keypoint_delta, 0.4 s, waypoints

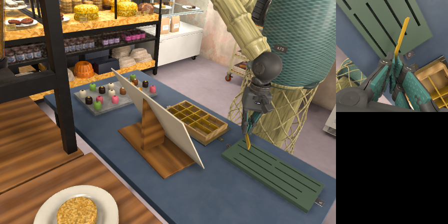R 328 504 722, 0 100 -1, -99 0 12, 3. Camera 586, 5 54 84, 100 -10 0

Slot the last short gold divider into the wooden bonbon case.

R428500563493500494507500509
